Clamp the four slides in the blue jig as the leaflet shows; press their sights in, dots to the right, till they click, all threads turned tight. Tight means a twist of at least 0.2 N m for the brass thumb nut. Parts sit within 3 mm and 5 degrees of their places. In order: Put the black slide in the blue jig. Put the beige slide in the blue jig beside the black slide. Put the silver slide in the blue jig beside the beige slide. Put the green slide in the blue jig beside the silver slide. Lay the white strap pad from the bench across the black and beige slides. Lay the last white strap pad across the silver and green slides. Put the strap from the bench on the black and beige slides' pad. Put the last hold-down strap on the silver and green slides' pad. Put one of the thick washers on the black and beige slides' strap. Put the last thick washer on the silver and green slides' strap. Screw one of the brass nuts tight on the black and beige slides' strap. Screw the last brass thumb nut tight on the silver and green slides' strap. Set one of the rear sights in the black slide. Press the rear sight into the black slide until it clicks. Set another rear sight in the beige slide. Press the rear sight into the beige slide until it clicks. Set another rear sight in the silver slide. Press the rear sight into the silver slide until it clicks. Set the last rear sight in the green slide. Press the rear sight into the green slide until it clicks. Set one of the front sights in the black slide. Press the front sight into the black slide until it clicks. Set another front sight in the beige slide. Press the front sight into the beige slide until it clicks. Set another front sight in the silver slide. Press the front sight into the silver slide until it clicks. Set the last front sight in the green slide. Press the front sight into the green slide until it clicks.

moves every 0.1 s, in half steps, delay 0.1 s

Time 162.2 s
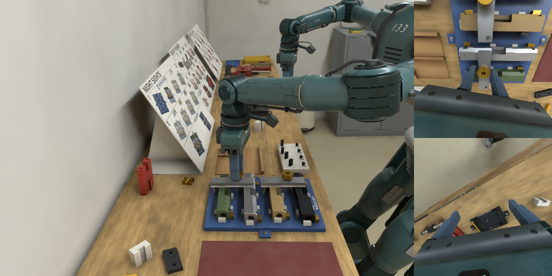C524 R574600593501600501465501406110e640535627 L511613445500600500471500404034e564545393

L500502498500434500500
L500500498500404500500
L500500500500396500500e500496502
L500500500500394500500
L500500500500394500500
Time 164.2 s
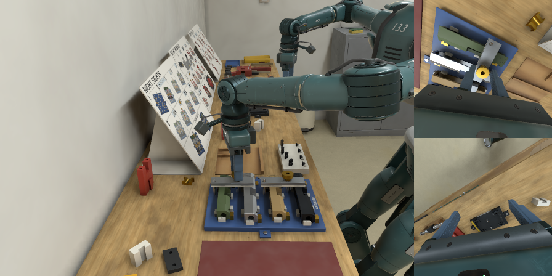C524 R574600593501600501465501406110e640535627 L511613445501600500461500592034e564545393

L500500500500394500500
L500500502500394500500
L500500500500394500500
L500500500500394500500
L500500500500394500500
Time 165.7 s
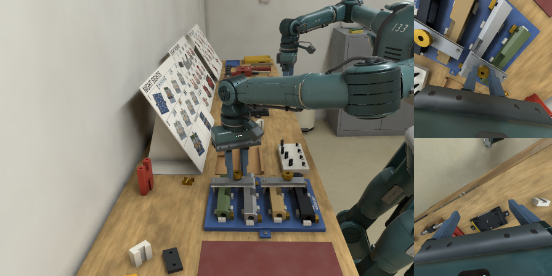C524 R574600593501600501465501406110e640535627 L511613445500600500400500495025e564544393

L500502500500614500500
L500502500500612500500e498496502
Re502506502 L500502500500612500500
L500502500500614500500
L498502500500614500500
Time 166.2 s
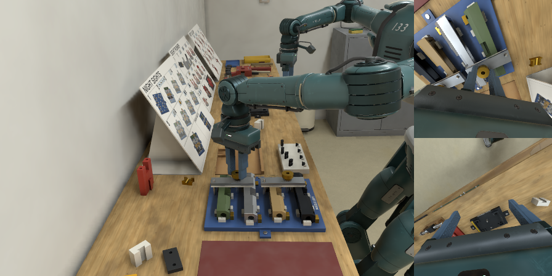C524 R574600593501600501465501406110e640536627 L512613445500600500454500589025e564545393

L498502500500614500500
L498502500500614500500e502496500
L498502500500614500500
L498502500500612500500
L498502502500612502500
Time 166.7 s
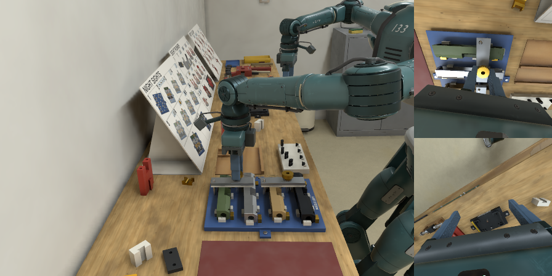C524 R574600593501600501465501406110e640536627 L512613445501600500545500589025e564545393

L498502502500614502500
L498502502500614500500e502494500
L498502502500614500500
L498500502500612500500
L498500502500612500500
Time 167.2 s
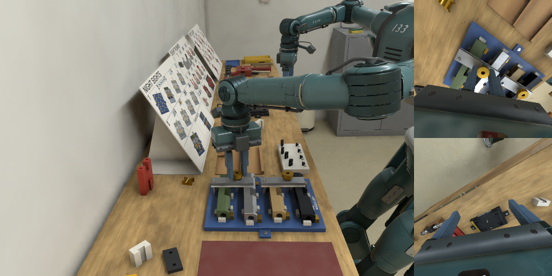C524 R574600593501600501465501406110e640536627 L511613445500600500600500506025e564545393

L500500502500614500500
L500500502500614500500
L500500502500614500500
L500500502500614500500e498498502
L500500502500614500500
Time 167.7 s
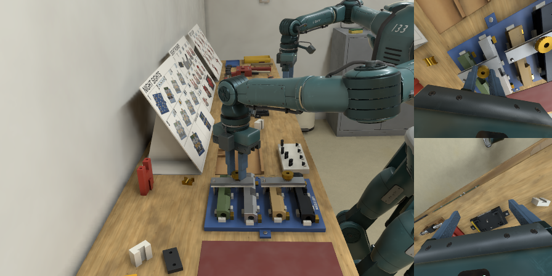C524 R574600593501600501465501406110e640536627 L511613445500600500546500411025e564546393

L500500502500614500500
L500500502500612500500
L500500502500588500500
L500500502500544500500
hold
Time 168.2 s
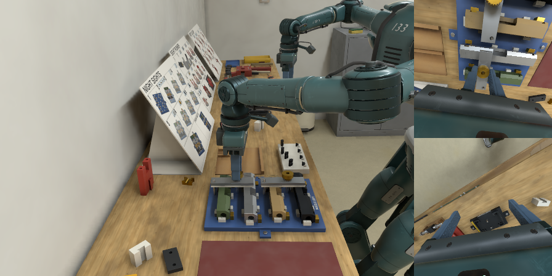C524 R574600593501600501465501406110e640536627 L511613445500600500477500403025e564546393

hold
L500500500500500500510
L500500500500500500509
hold
hold
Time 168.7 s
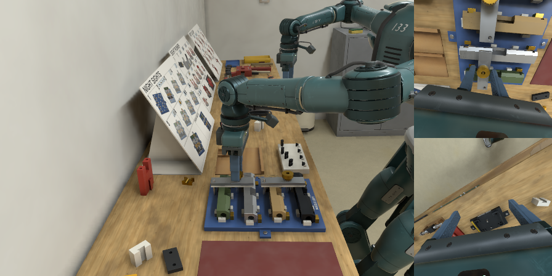C524 R574600594501600501465501406110e640536627 L511613445500600500477500403034e564546393

L500500500500492500500e498494500
L500500500500454500500e498494500
L500500500500412500500
L500500500500392500500
L500500500500386500500
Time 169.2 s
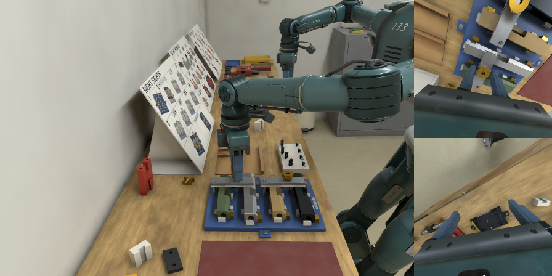C524 R574600593501600501465501406110e640536627 L511613445500600500529500404034e564546393

Re502500500 L500500500500386500500e500494500
L500500500500386500500
L500498500500386500500
L500500500500388500500
L500502498500388500500
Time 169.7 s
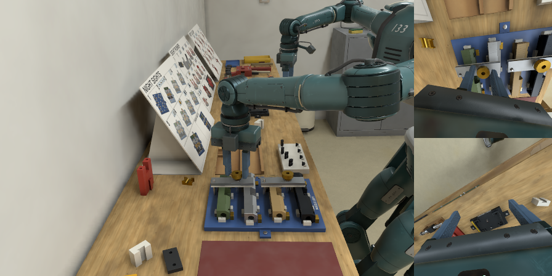C524 R574600593501600501465501406110e640536627 L511613445500600500598500478034e564545393

L500500500500386500500
L500500500500386500500e504494497
L500500500500388502500
L500500500500388500500
L500500500500388500500
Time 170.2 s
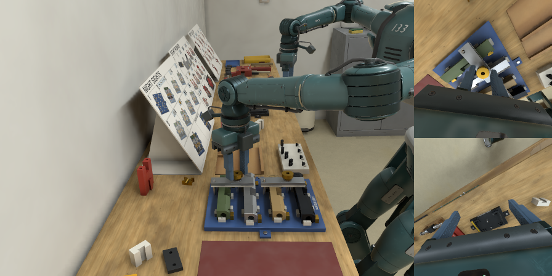C524 R574600593501600501465501406110e640535627 L511613445500600500560500580034e564545393

L500500500500388500500
L502500500500386500500e498494502
L500500500500386500500
L500500500500388500500
L500502500500388500500
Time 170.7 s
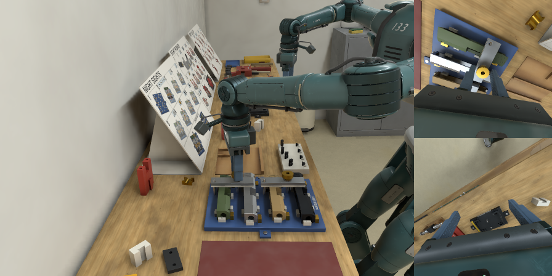C524 R574600593501600501465501406110e640535627 L511613445500600500461500592034e564545393

L500500500500386500500
L500500500500386500500
L500500500500386500500e500494502
L500500500500388500500
L500498502500388500500
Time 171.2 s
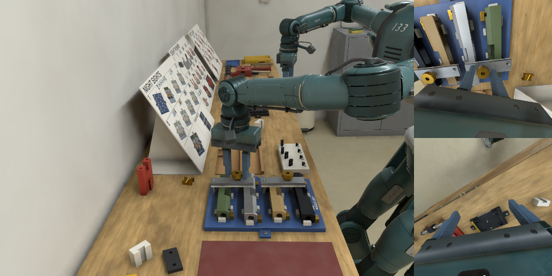C524 R574600593501600501465501406110e640535627 L511613445500600500403500523034e564544393

L500500500500388500500
L500500500500394500466
L500500500500434500500
L500502500500476500500
hold
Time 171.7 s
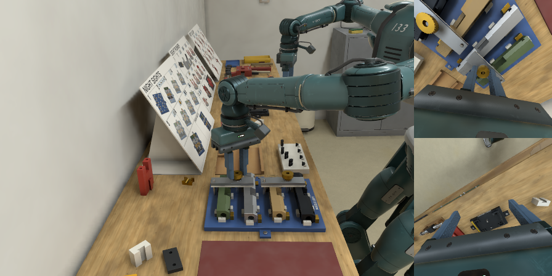C524 R574600593501600501465501406110e640535627 L511613445500600500411500454026e564545393

L500502500500508500500
L500502500500546500500
L500502500500588500500e500498500
Re502506502 L500502500500608500500
L500502500500612500500
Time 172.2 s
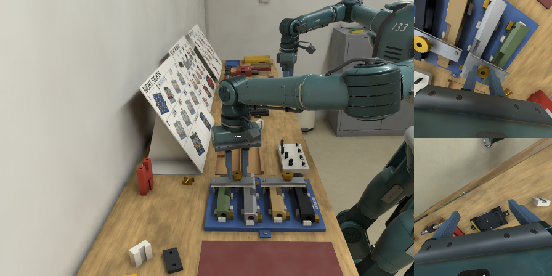C524 R574600593501600501465501406110e640535627 L511613445500600500401500515026e564545393

L500502500500614500500e500500500
L500502500500614500500
L500502500500614500500
L498502500500612500500
Re502500500 L498502500500612500500e498496502
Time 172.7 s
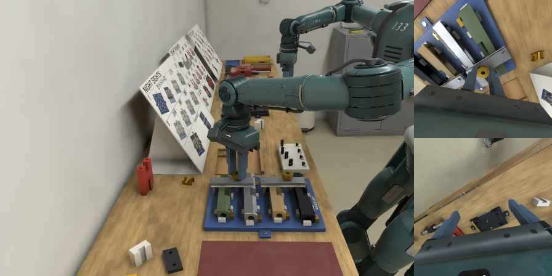C524 R574600593501600501465501406110e640535627 L512613445500600500454500589026e564545393

L498502500500614500500
L498502500500614500500
L498502500500612500500
L498502500500612502500
L498502502500614502500
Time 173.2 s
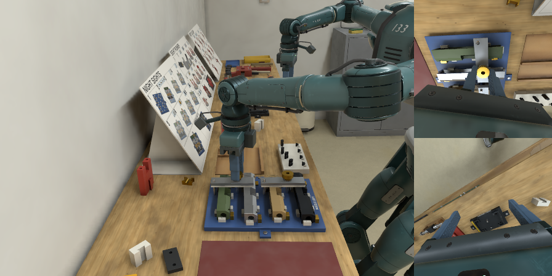C524 R574600593501600501465501406110e640535627 L512613445500600500562500578026e564545393

L498502502500614500500e500494502
L498502502500614500500
L498502502500614500500
L498502502500614500500
L500500502500612500500
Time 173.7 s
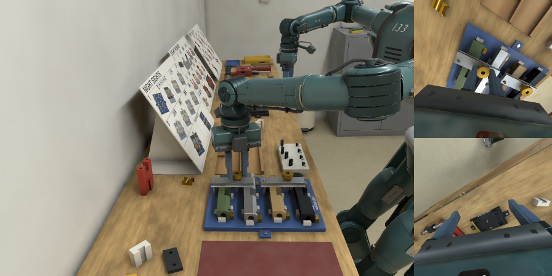C524 R574600593501600501465501406110e640535627 L511613445501600500600499496026e564545393

L500500502500612500500
L500500502500614500500e502496500
L500500502500614500500
L500500502500614500500
L500500502500614500500
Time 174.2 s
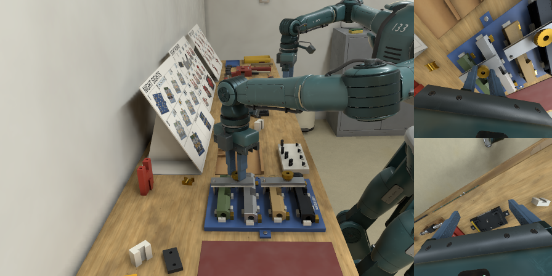C524 R574600593501600501465501406110e640535627 L511613445500600500547500411026e564545393

L500500502500612500500
L500500502500606500500
L502500502500568500500e500496498
Re502506502
hold
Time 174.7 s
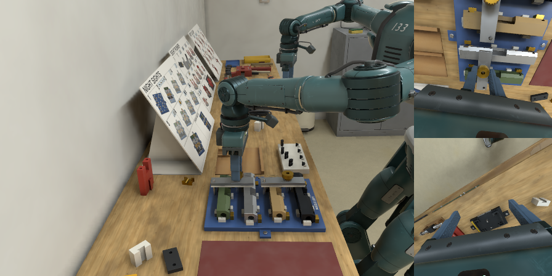C524 R574600593501600501465501406110e640535627 L511613445500600500477500403026e564546393

L500500500500500500500
hold
hold
L502500500500500500510
L502500500500500500509
L500500500
